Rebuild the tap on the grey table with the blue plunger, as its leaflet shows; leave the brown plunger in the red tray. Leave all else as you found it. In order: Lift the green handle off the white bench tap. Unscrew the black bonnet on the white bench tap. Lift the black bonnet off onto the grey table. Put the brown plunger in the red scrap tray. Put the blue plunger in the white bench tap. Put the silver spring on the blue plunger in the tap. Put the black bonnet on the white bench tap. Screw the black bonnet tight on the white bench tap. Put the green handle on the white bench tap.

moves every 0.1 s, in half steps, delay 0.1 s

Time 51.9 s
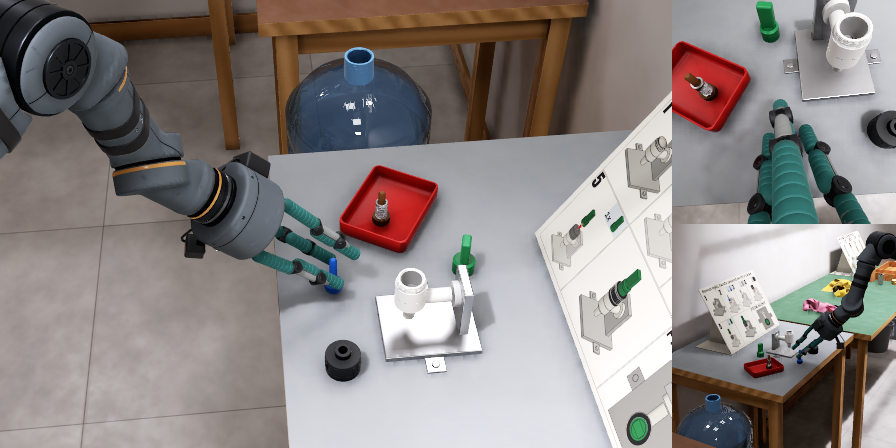C546 R496724447567573516556466424033e432617413

R498498500500500500476
hold
hold
hold
R500498500
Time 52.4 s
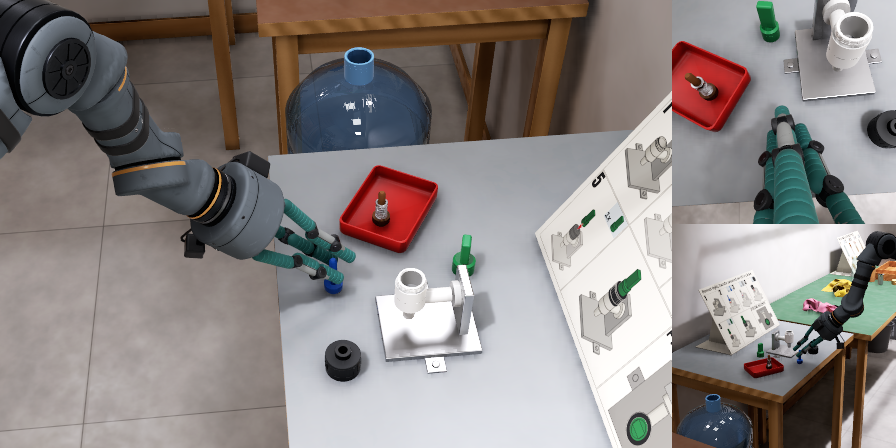C546 R496723447567573516556466424015e432617413

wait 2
R500500500500500500497
R500500500500500500497
R500500500500500500497
R500500500500500500497
R500500500500500500497
R500500500500500500497
R500500500500500500497
R500500500500500500497
R500500500500500500497
R500500500500500500497
R500500500500500500497
R500498500500500500497
R500484500500500500497
R502464498500500500497
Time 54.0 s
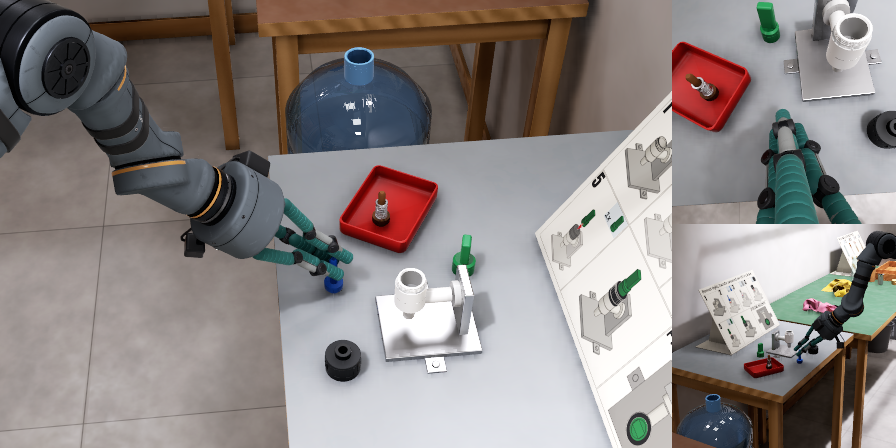C546 R496723447567573516556466424012e432617413

R507440493500504500497
R517422489500508500497
R521412486500510500505
R527408482500512500500
R542424470498514500500
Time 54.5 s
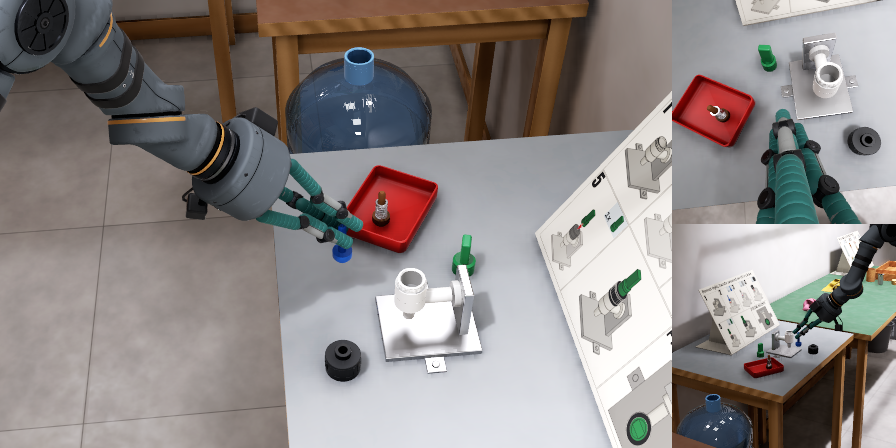C546 R499704445568573513552466421012e432602409

R559448461498514500500
R570478454500512498500
R572498452500510498500
R559504461500508498500
R540502475500506498500
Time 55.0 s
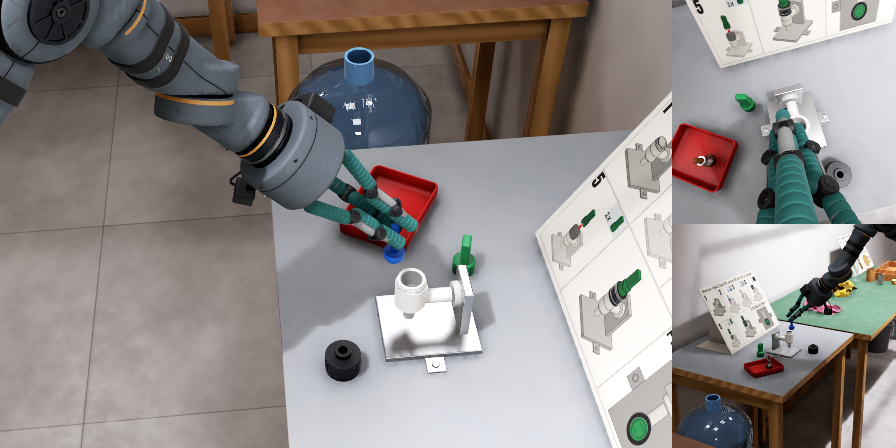C546 R516695434569573505543466416012e439595403

R519502488
hold
R500498498500500500500
hold
hold
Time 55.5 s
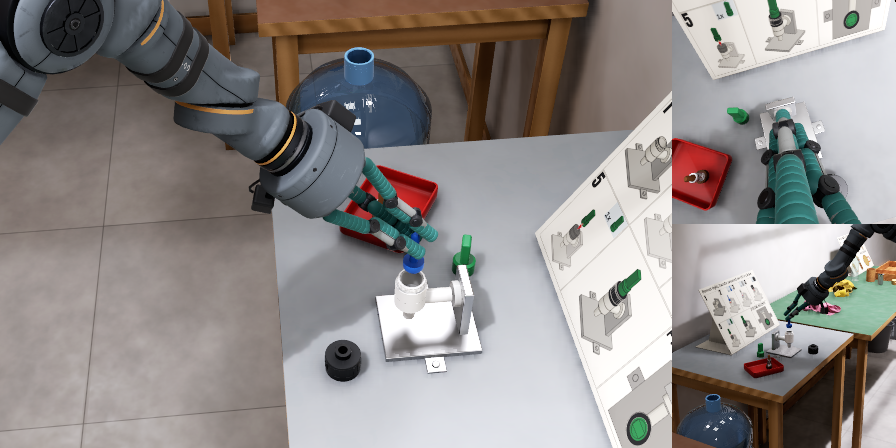C546 R520695431569572504541465416012e442596401

R498514502
R496526502
R496532500
R498530500
R500528500
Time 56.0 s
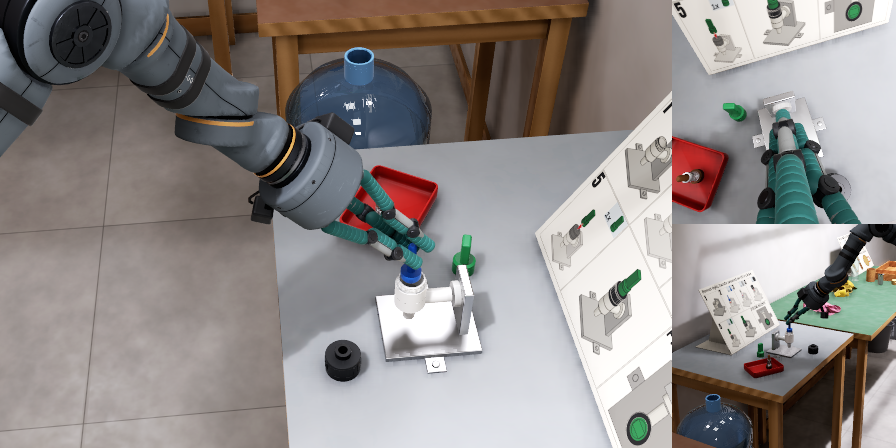C546 R519700432569572504541465416012e443600402

R500528500
R500522500
R500514500
R500506500
hold
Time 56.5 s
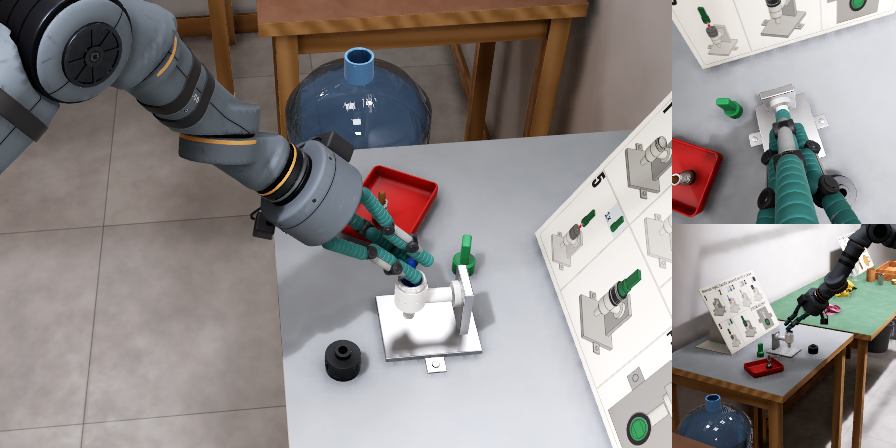C546 R519706432569572504541465416012e444605403

hold
R500502500500500500520
hold
hold
hold
hold
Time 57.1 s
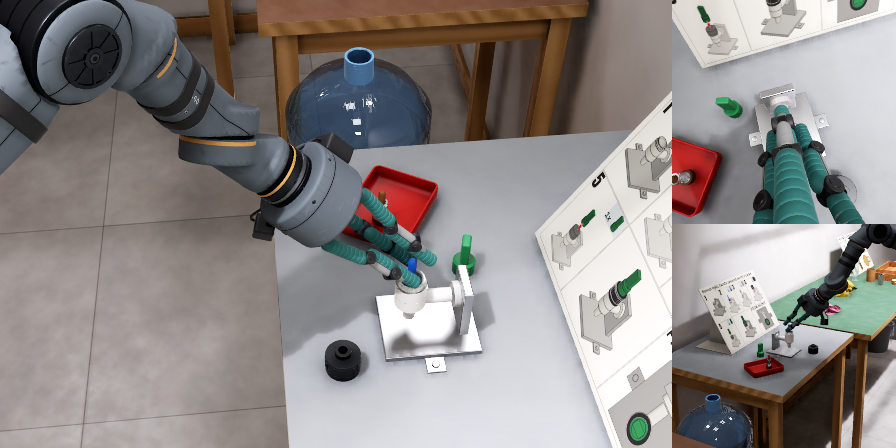C546 R519706432569572504541465416025e444605403

hold
hold
hold
R500482500
R500460500500500502500
R498440502495498506500
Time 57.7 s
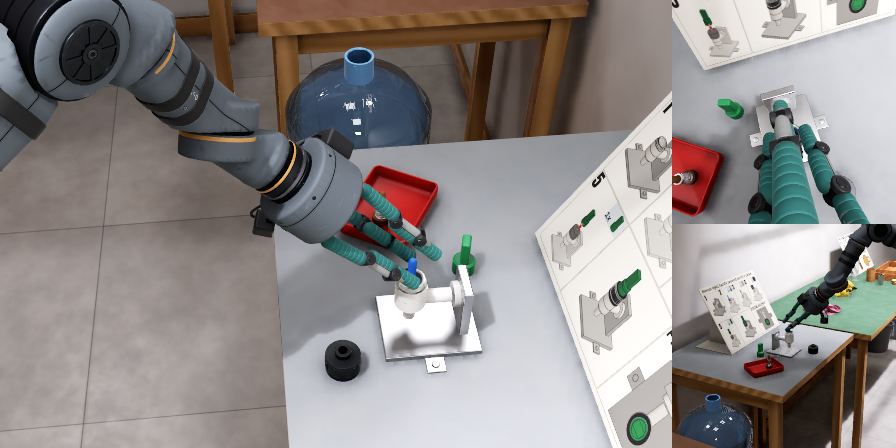C546 R519703432569572504541465416032e443604403

R497434512489496513500
R494458547488496523500
R491488581486494529500e536466573
R487504602485494533500e536486593
R485504604485494533500
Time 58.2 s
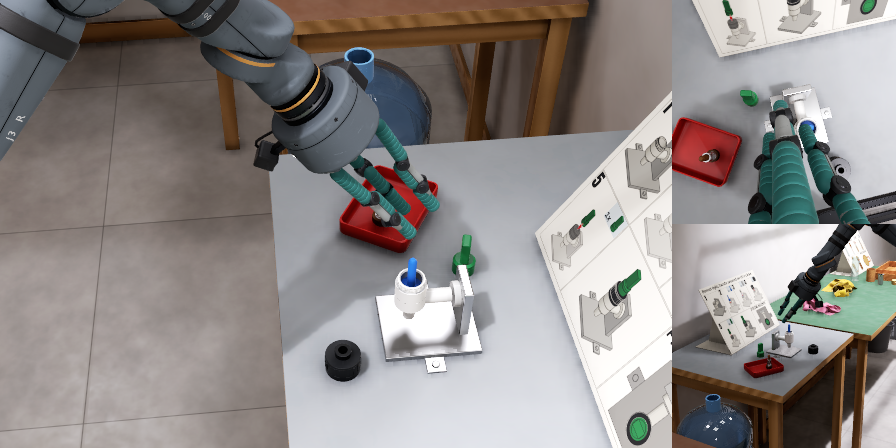C546 R518693443555584500551466421032e448590410

R482510598487492533500
R484522592489492533500
R487536577493492533500
R487548565499492534500
R490558551505492534500
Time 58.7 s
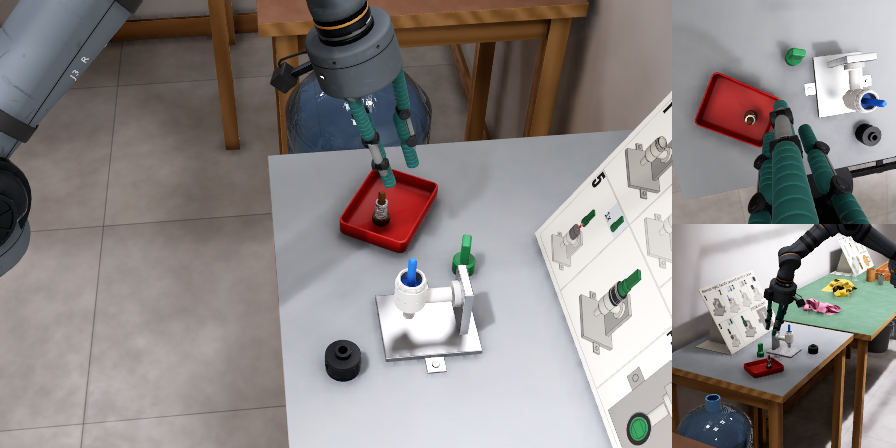C546 R514699467526596494565478427032e457596435

R494566543509492533500
R495560533508494527500
R496546522506494520500
R497524510505496510500
R500508502
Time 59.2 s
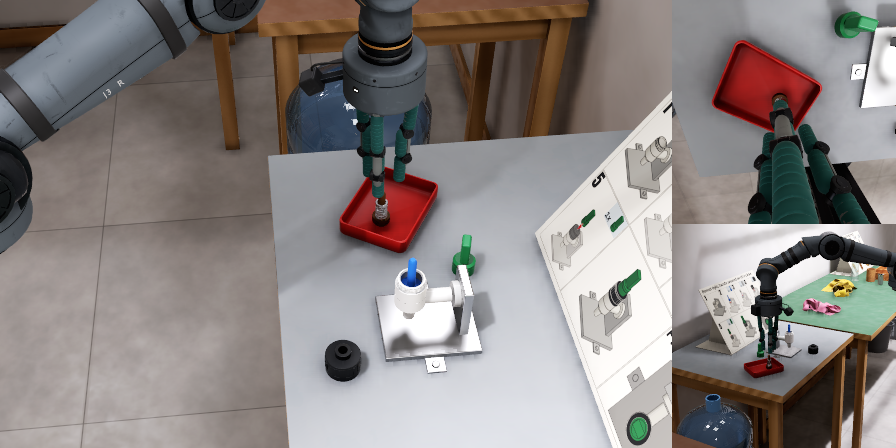C546 R512713477500600499572500431032e468616443

hold
hold
hold
hold
R502512498
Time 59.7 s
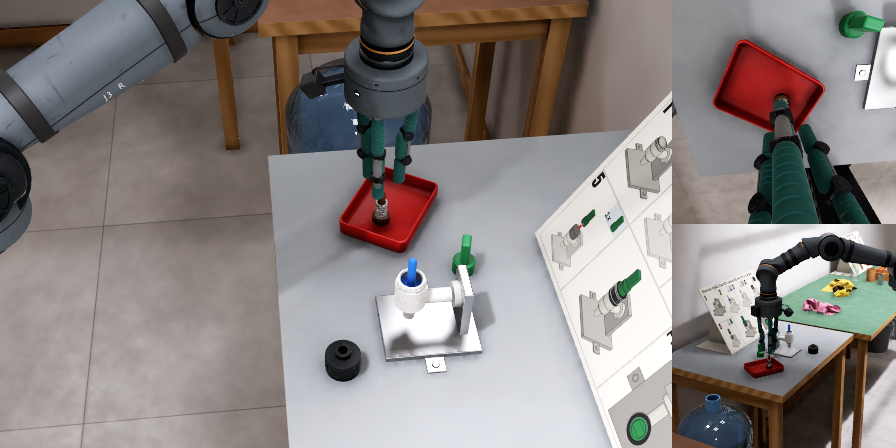C546 R512713477500600500572500431032e469618443

R502526498
R502538500
R502540502
R500536500
R500528502
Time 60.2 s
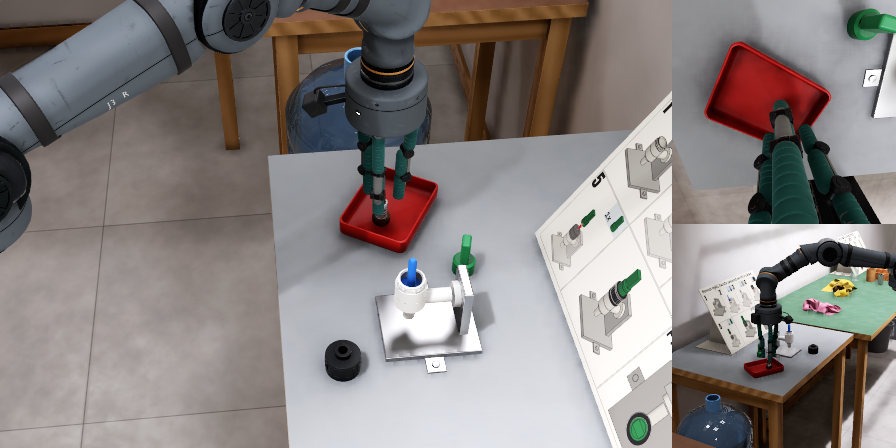C546 R512722477500600500572500431032e470622444

R500516502
R500506500
hold
R500500500500500500481
R500500500
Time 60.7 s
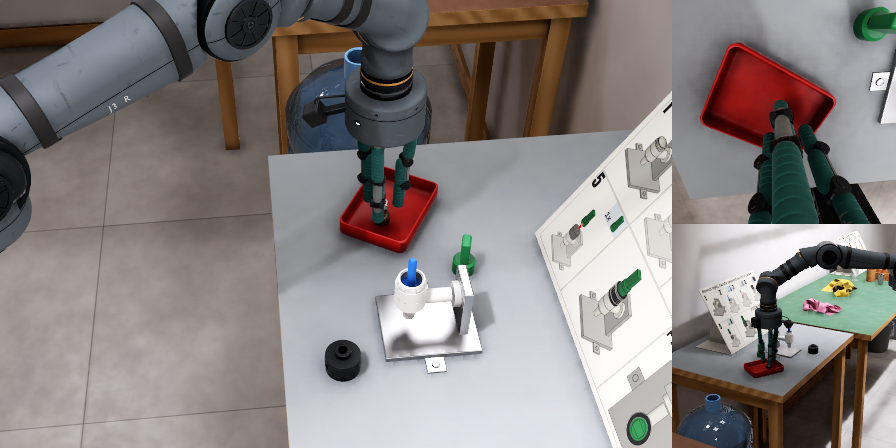C546 R512725477500600500572500431032e470625444

hold
hold
hold
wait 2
R500500500500500500496
hold
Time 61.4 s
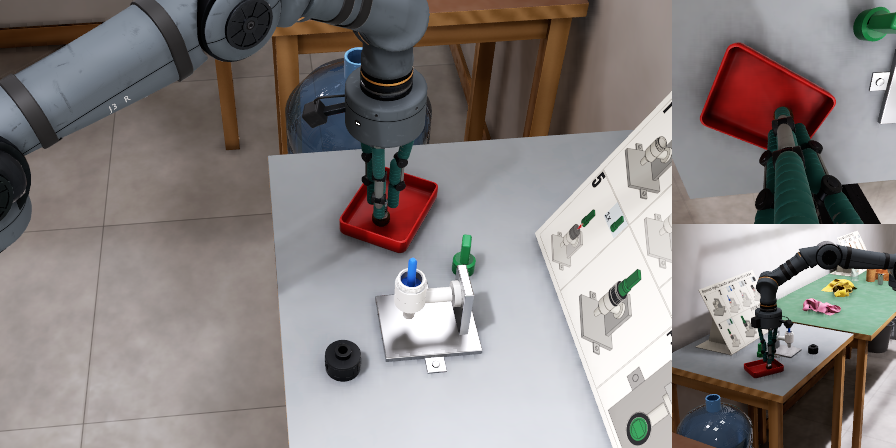C546 R512725477500600500572500431016e470625444

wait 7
R500482500
R500464500
R500452500
R498450500
R500444500498498500500
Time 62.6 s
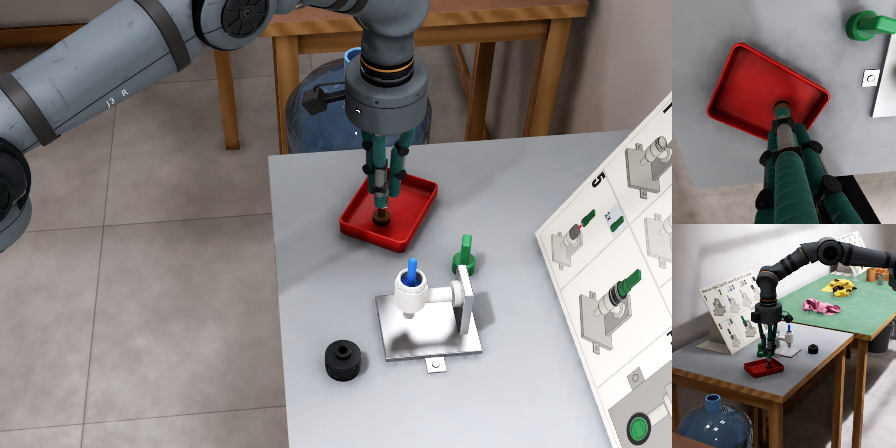C546 R512718477500600501572500431016e469620443

R500438500498494500500
R498422498500488502500
R499412490500480502500
R507422461498476500500
R512442429498474500500
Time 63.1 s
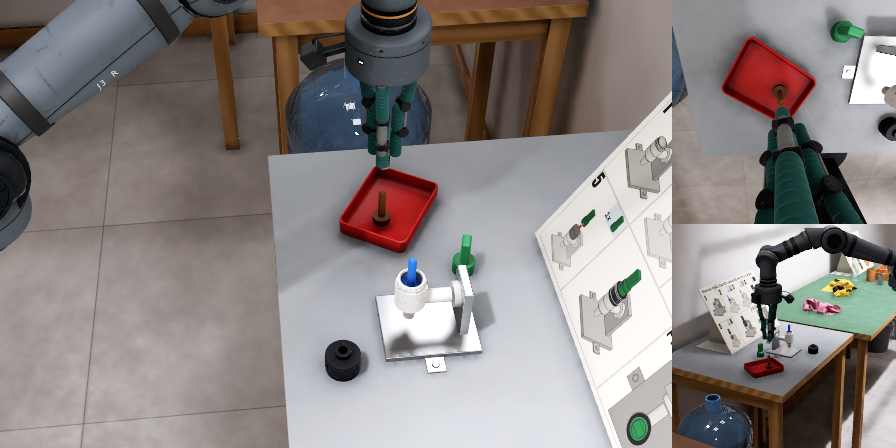C546 R512699476500600501578500438016e467610441

R516470404498474502500
R517490392500474502500
R517502392500476502500
R515502392498478500500
R515502396498478500500
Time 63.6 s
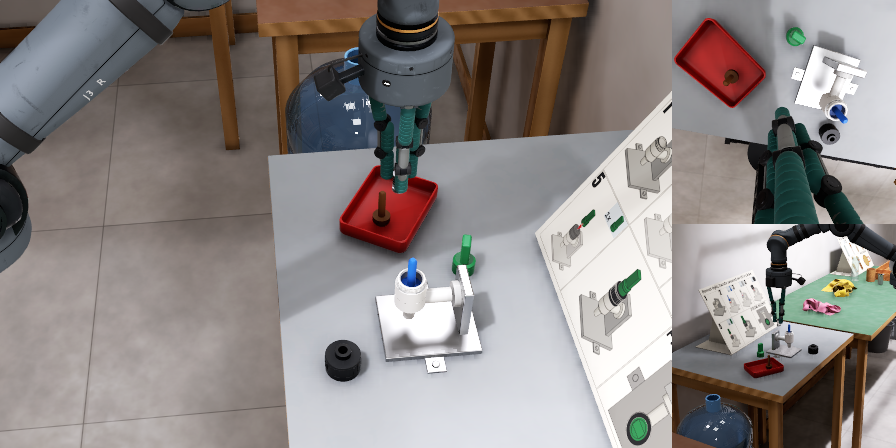C546 R516691452500600501591500458016e468598424

R514506406498478500500
R511520435500482502500
R505530467500488500500
R501522490498494500500
hold
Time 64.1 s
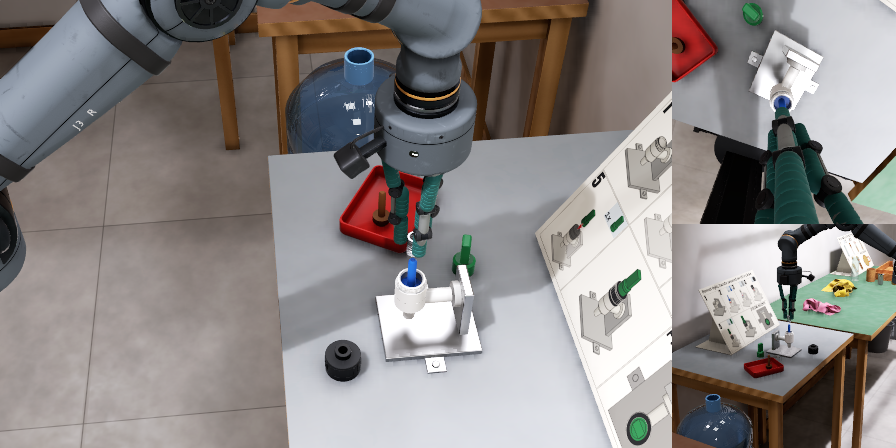C546 R519695432500600501597500475016e470596411

hold
hold
hold
R500506502
R500510502
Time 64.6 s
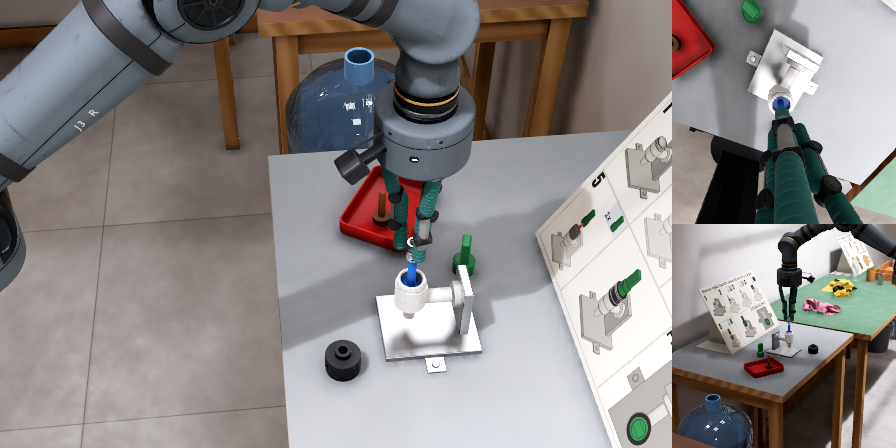C546 R519696432500600500597500476016e470596411

R502512502
R502510500
R500510500
R498512500
R500512500
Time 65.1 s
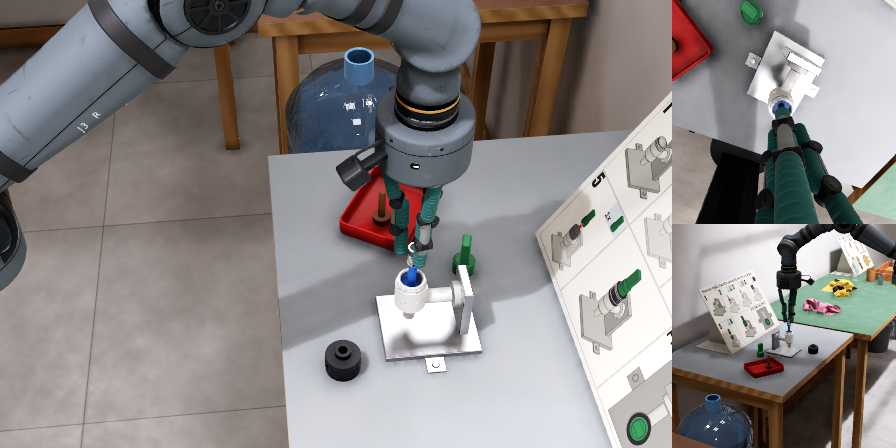C546 R519699432500600500597500475016e471598411

R500512500
R500510500
R500510500
R500510500
R502512500
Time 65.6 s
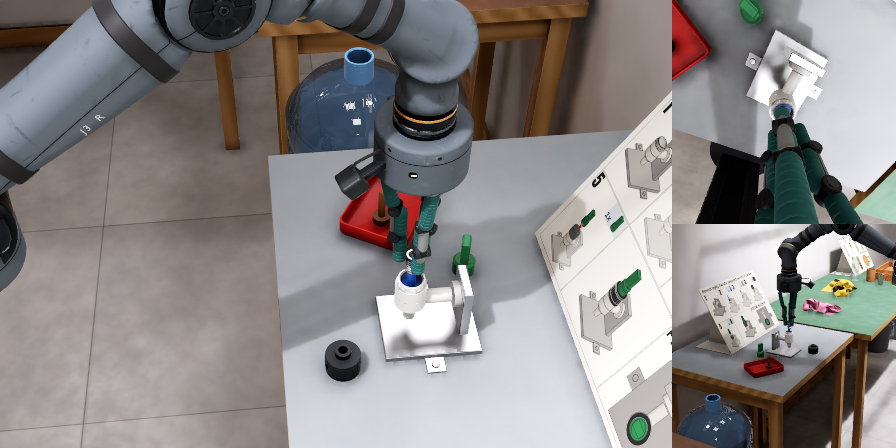C546 R519702432500600500597500475016e472599412

R500512498
R500512500
R500510500
R500510500
R500510500
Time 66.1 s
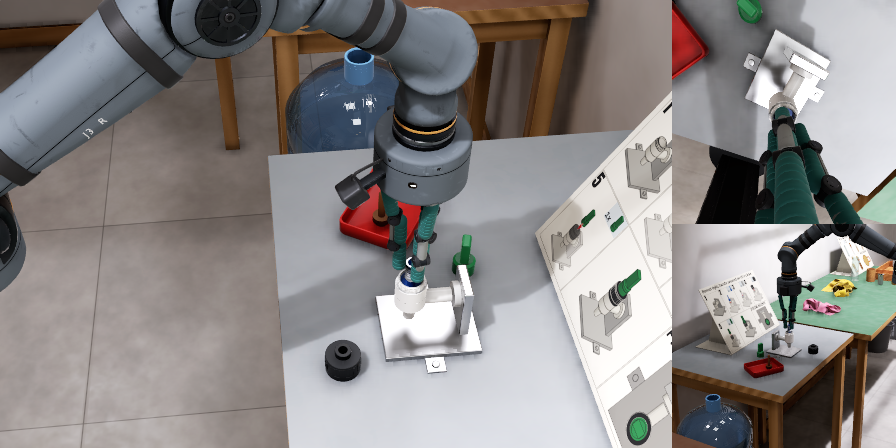C546 R519705432500600500597500475016e473601412

R500512500
R500512500
R500510500
R500506500
hold
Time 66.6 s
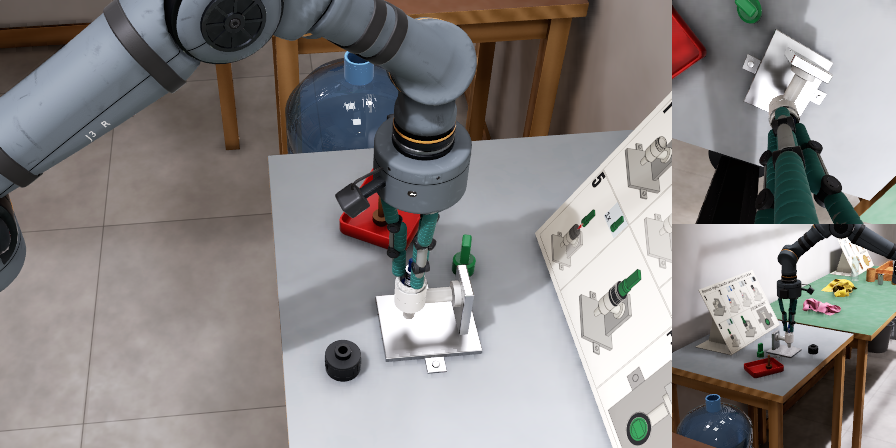C546 R519708432500600500597500475016e474602412

hold
R500500500500500500513
hold
hold
hold
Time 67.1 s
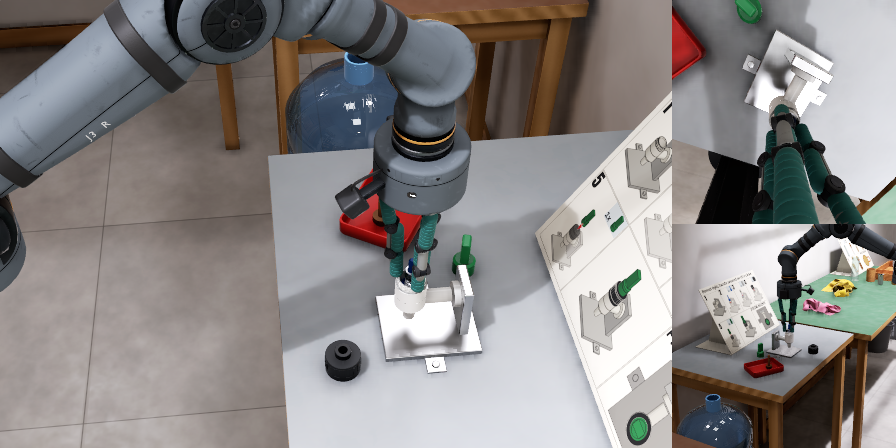C546 R519708432500600500597500475026e474602412

hold
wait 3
R500484500
R500466500
R500444500500496500500
R496434496500490500529
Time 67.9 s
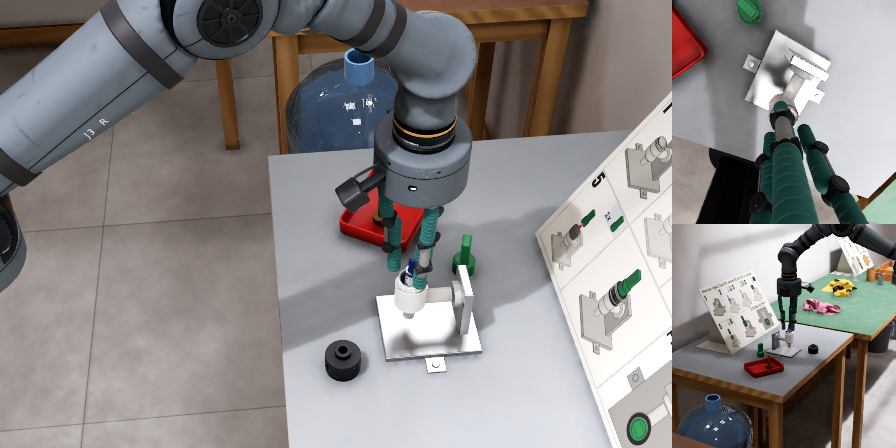C546 R519705432500600500597500475029e473600412

R476450482500480500500
R453476466500472500500
R438492455500468502500
R434502451500466502500e464466457
R442516457498466502500e471478462
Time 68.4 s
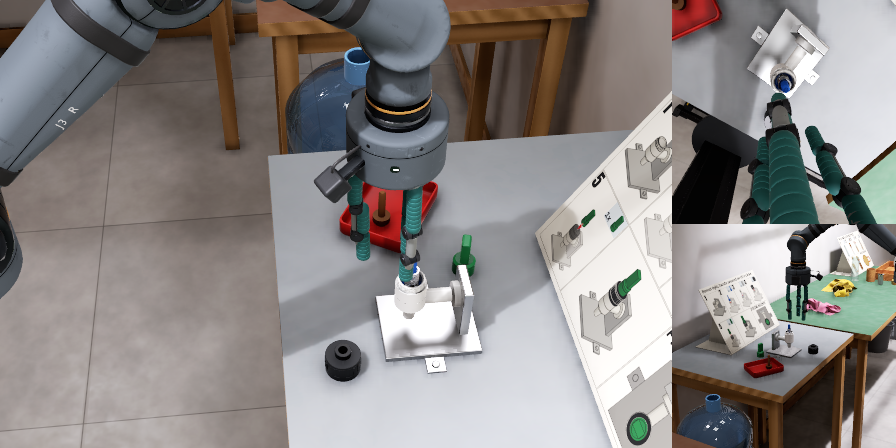C546 R510694426501600500600499495053e464589405

R451528464498466502500
R466546475500466502500
R479562484500466502500
R489574493500468502500
R498576498500470500500
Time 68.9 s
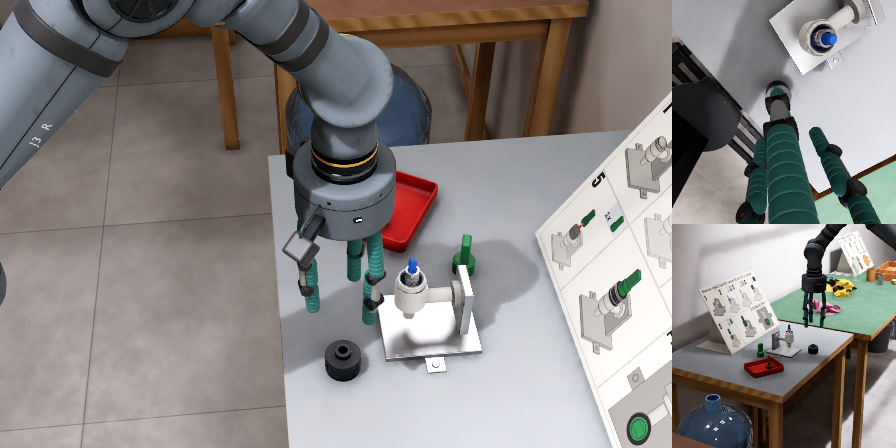C546 R499704417500600500596500528058e461588400

R500562500500476500500
R500542500500484500500
R500520500500492500500
R500506500
hold
